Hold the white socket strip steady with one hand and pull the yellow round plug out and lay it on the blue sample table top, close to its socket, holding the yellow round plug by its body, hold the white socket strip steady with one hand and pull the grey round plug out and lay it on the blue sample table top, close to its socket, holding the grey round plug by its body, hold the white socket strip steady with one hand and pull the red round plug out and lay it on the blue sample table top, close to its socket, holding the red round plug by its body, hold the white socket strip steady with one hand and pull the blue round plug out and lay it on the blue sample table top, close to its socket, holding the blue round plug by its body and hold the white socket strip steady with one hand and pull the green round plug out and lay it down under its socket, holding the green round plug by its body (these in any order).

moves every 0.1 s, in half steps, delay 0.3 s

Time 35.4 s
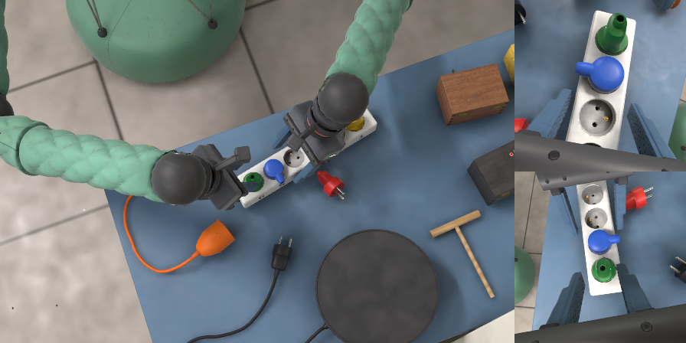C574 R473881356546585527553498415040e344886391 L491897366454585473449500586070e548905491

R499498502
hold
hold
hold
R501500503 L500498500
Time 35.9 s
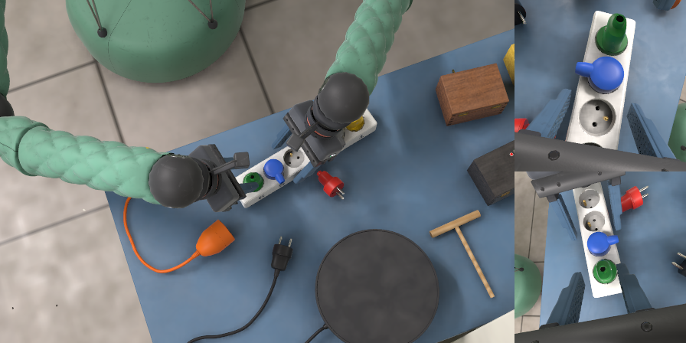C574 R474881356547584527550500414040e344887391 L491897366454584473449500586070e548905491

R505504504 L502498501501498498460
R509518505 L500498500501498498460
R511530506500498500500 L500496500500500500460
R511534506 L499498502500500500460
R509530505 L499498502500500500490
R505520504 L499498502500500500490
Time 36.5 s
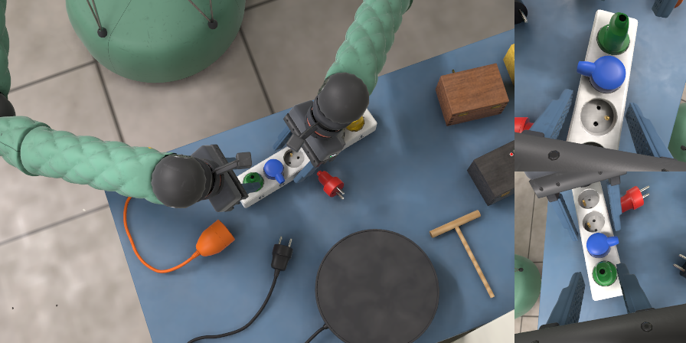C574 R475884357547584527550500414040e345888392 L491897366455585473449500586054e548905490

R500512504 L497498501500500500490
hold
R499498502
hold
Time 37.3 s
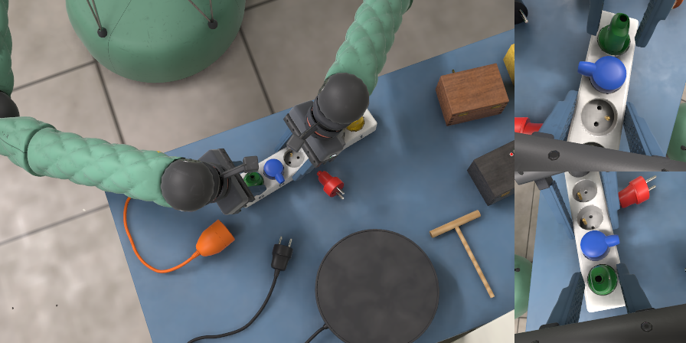C574 R477890357547584528552500414040e345891393 L492897366455585473449500586054e548905490

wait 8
R499494502 L499502502
R501492503 L499508502
R506490507 L499512502
R508488507 L497516501
R497488501 L497518501
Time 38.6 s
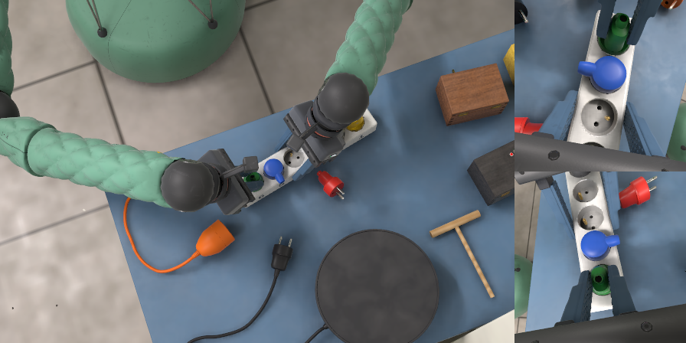C574 R477890357547584528552500414021e346891393 L492897366455585473449500586054e548905490

R487488495
R496488499
R507488505
R499488502
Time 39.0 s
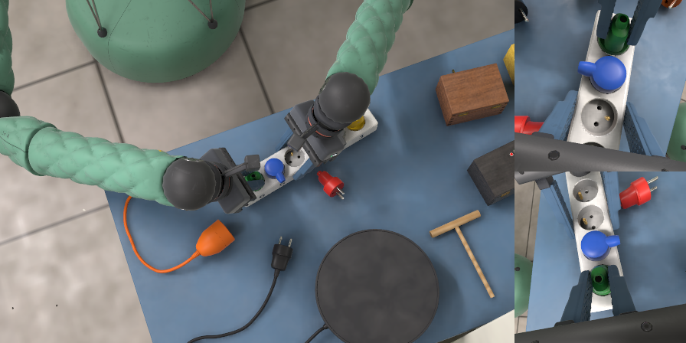C574 R477890358547584528552500414021e345891393 L492897366455585473449500586054e548905491

R489488496
R496486500
R507488505
R501488503e515502501
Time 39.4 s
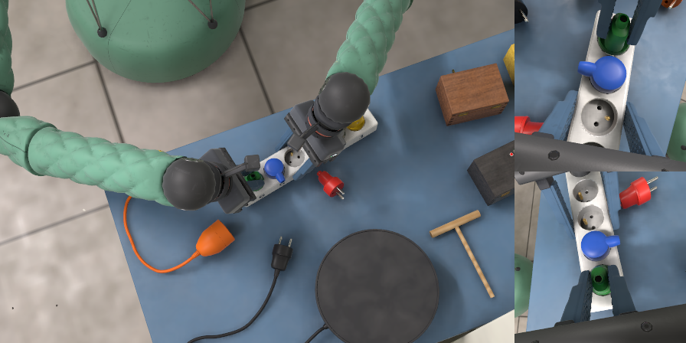C574 R477890358547584528552500414021e345891393 L492897366454585473449500586054e548905491

R491488496e506506502
R496486500
R506486507
R499486502
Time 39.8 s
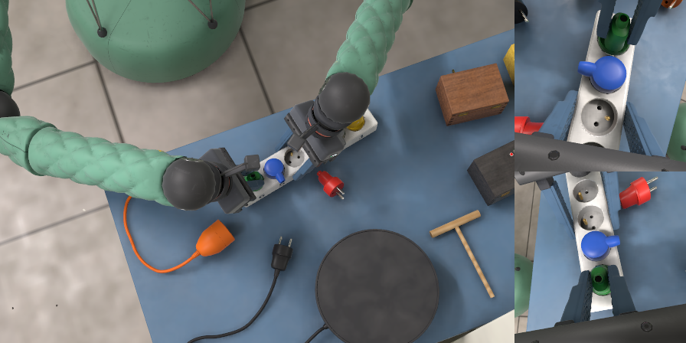C574 R477890358547584528552500414021e346891393 L492897366454585473449500586054e548905491

R489488496
R496486499
R506488507
R501486503
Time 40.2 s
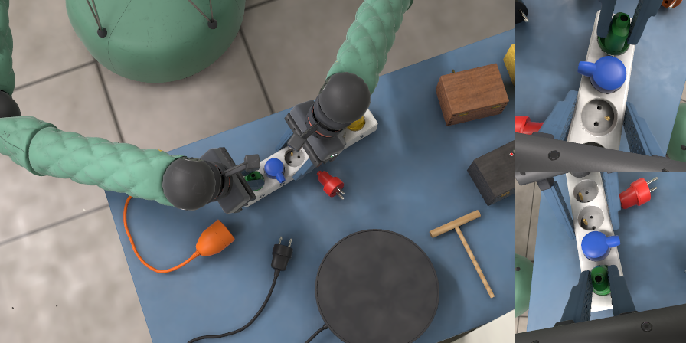C574 R477890358547584528552500414021e346891393 L492897366454585473449500586054e548905491

R489486496
R496486500
R506486507
R501486503
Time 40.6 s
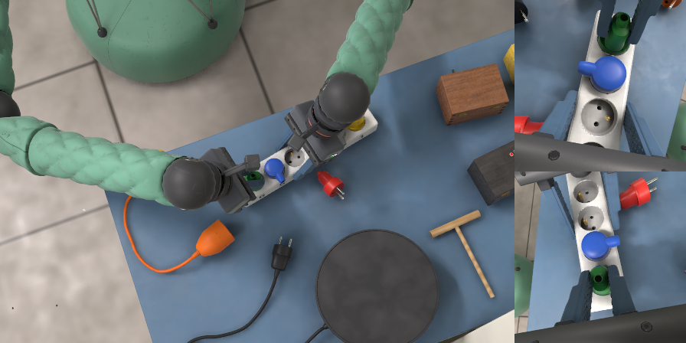C574 R477889358547584528552500414021e346891393 L492897366454585473449500586054e548905491

R489486496
R496486500
R506486507
R501486503
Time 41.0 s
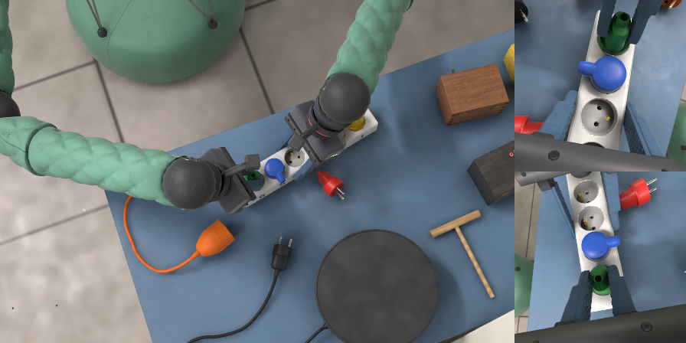C574 R477889358547584528552500414021e346891393 L492897366454585473449500586054e548905491

R489486496
R496486500
R506486507
R499486502
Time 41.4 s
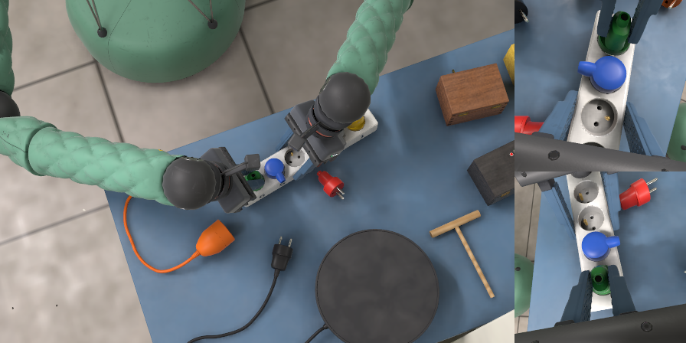C574 R477889358547584528552500414020e346890393 L492897366454585473449500586054e548905491

R489488496
R496488499
R507492505
R500492500
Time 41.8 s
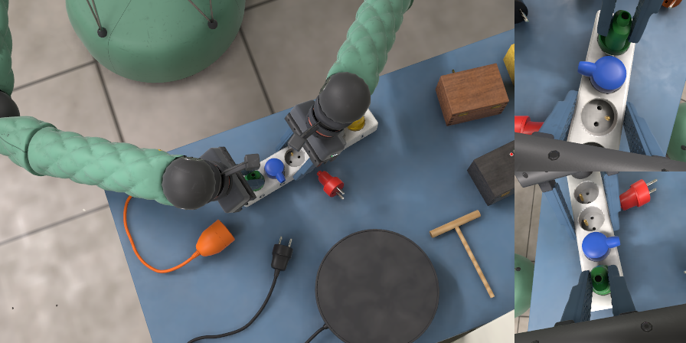C574 R477888358547584528552500414020e345890392 L492897366454585473449500586054e548905491

R489494496e503508503
R496494499 Le486516497
R508494507 L496518499
R507494505
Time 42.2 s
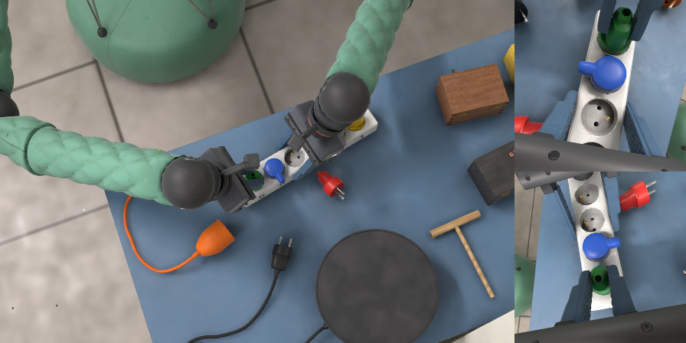C574 R477888358547584528552500414020e346890392 L492897366454585473449500586054e548905491

R499494502 L498518499
R496492499
R496488500 L496518500
R497486501
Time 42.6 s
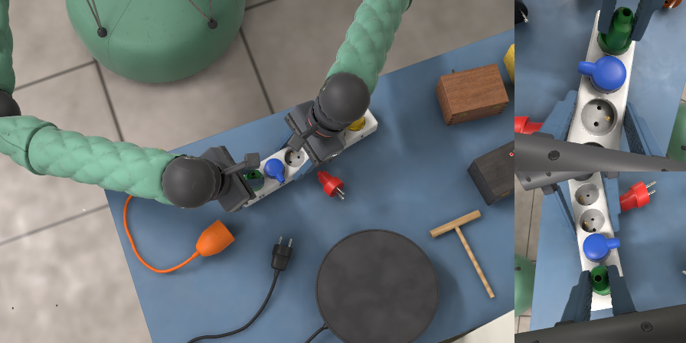C574 R477888358546584528552500414020e347890392 L492897366454585473449500586054e548906490

R497484501
hold
hold
hold
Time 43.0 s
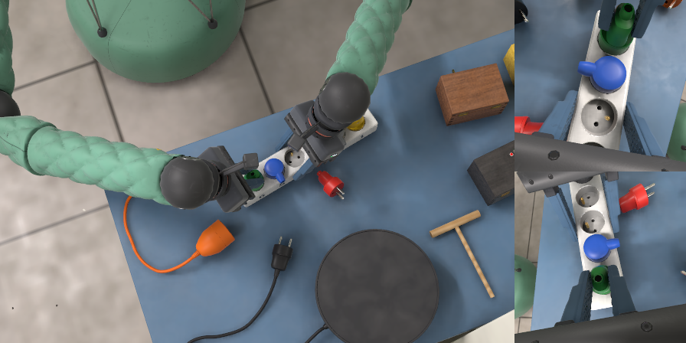C574 R477886358547584528552500414020e347889392 L492897366454585473449500586054e548906490

hold
hold
R500500500
hold
hold
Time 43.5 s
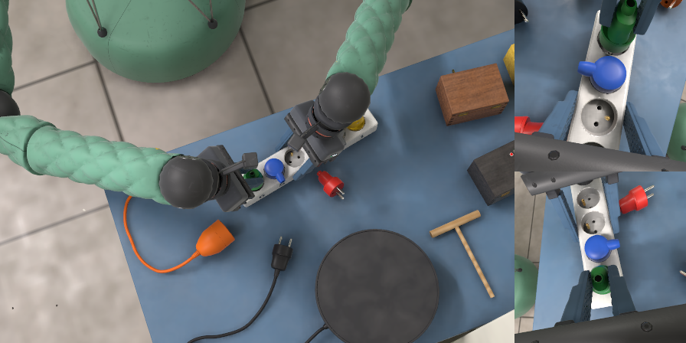C574 R477886358547584528552500414020e347889392 L492897366454585473449500586054e548906490

hold
R497492501
R497486501
R497476501 L496516500
R499470502 L496514500
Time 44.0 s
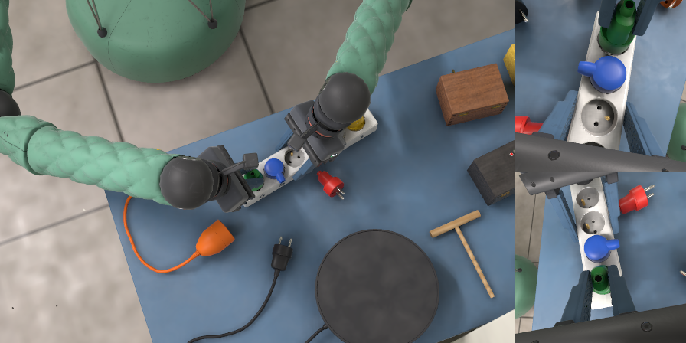C574 R477886358547584528552500414020e347889392 L492897366454585473449500586054e548906490

R496470509495498502500 L496512500
R491480518489494507500 L496508500
R483490534482490514500 L496504500
R478498547478486519500 L496502500
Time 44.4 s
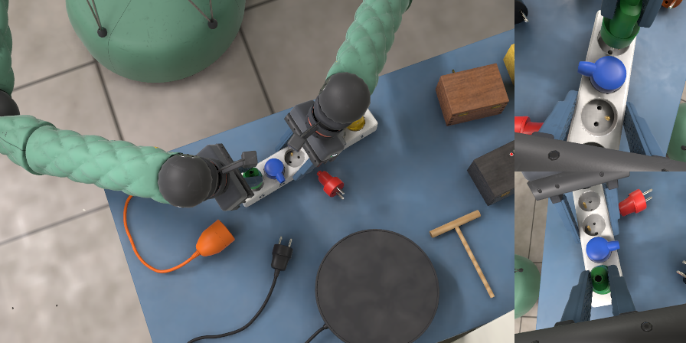C574 R477882358547584528552500414020e347887391 L492897366454585473449500586054e548906490

R475498559473484522500 L496500500
R472498562472484524500e488456487 L496498500
R472498556471484525500e485440484
R477498543471484525500e490422481 L497498501
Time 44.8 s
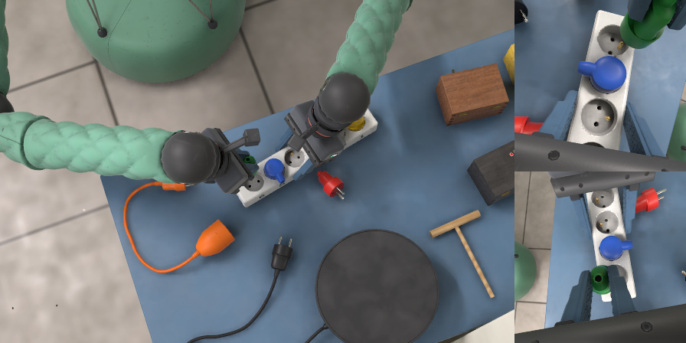C574 R474881365536591519558494419020e344882390 L492897366454585473449500586054e548906490

R481500527471484525500e498418482
R487500512472484524500e504412484
R491508501472482524500e509420488
R493518495472482524500e520438493
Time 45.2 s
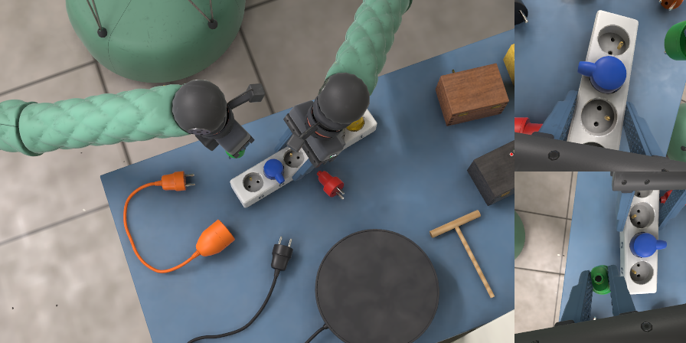C574 R469881375518598502569489428020e341866386 L491897366454585473449500586054e548906490

R493532495472484524500e521444495
R493540495470484523500e525448497
R493536495470484523500
R493536495470484523500
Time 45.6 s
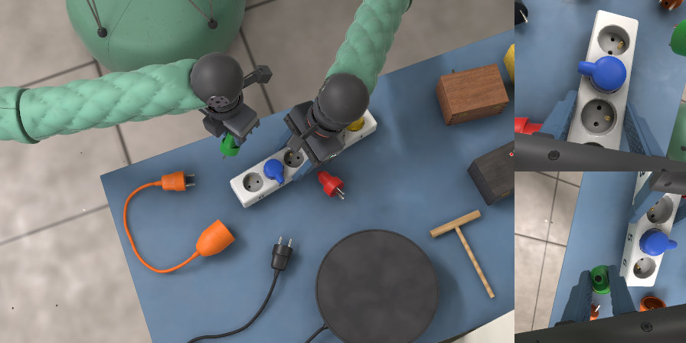C574 R467884375502599484579489439020e343851384 L491897366454585473449500586054e548906490

R496530494470484523500e536458501 Le494500493
R496528494469482525500e538442502
R496518494471482525500
R495516496472484524500
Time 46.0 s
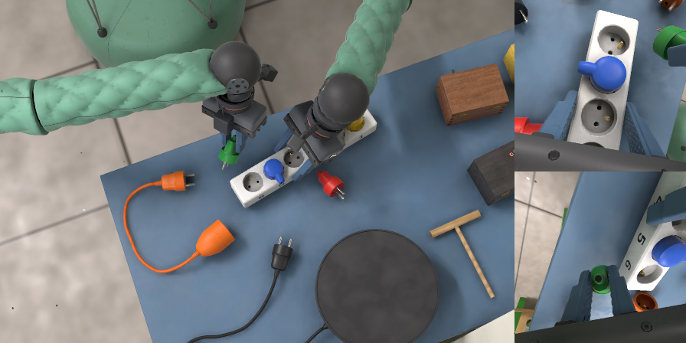C574 R466893373489592462587490451020e347843384 L491897366454585473449500586054e548906490

R495510496476488519500e539470504
R496510499482490514500e538456506
R496504499488494508500e526462505
R497504501494496504500
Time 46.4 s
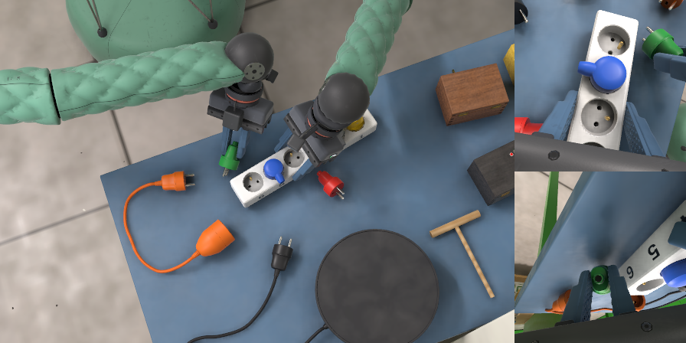C574 R466897372480579443593497463020e354833384 L492897366454585473449500586054e548906490

hold
hold
R497498501500500500524
hold
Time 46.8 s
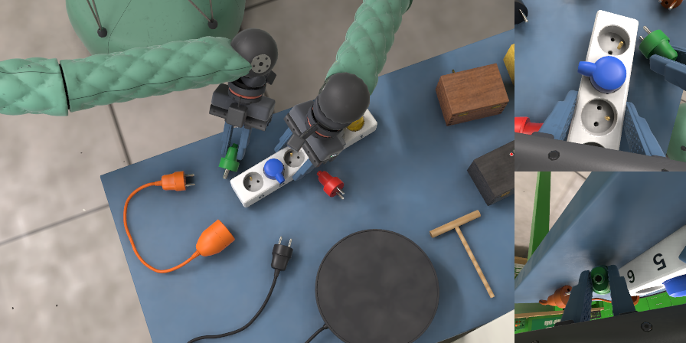C574 R465899372478573436594500467020e357827385 L492897366454585473449500586054e548906490

hold
hold
hold
hold
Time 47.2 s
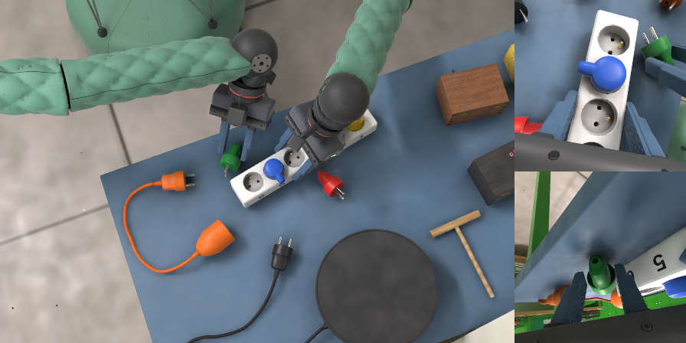C574 R465899372477573436594500467044e357827385 L492897366454585473449500586054e548906490

hold
hold
hold
hold
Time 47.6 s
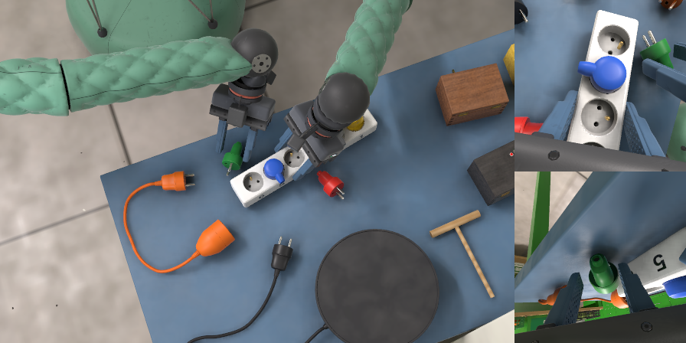C574 R465899372477573436594500467044e357827385 L492897366454585473449500586054e548906490

R497492501
R497484501
R497472501
R497462501
R497452501501504496500e500466504
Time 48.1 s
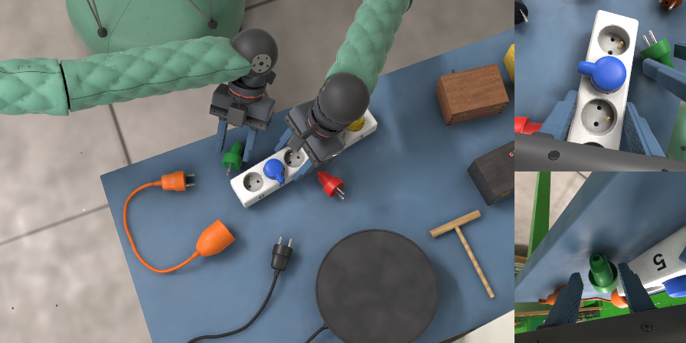C574 R465898372478573436594500467044e357827385 L492897366454585473449500586054e548906490

R498446499503508493504e503452508
R500448500503514486500e496464505
R501456503506520479500
R504464501507526475500
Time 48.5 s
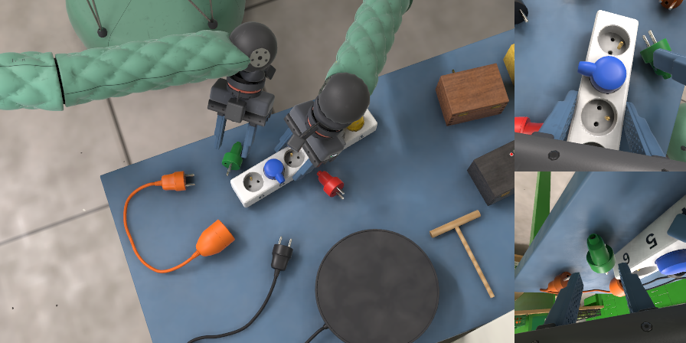C574 R465889371478574437594498465044e356819386 L492897366454585473449500586054e548906490

R504472501509528471500
R506482500509528471500
R505490498507528471500
R507496498507528471500
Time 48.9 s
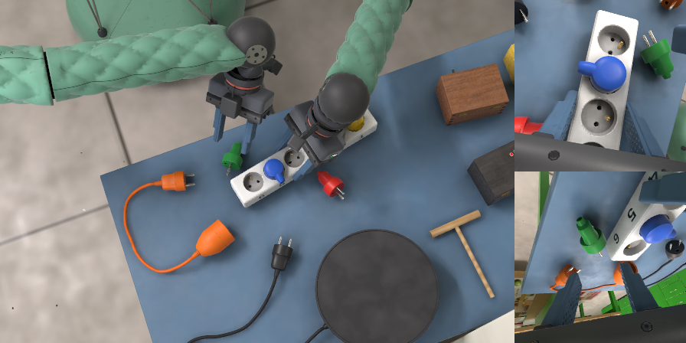C574 R466882372481581444585485449048e353818386 L492897366454585473449500586054e548906490

R510498497509528471500
R510498497509528471500
R510500495509528471500
R513498494507528471500
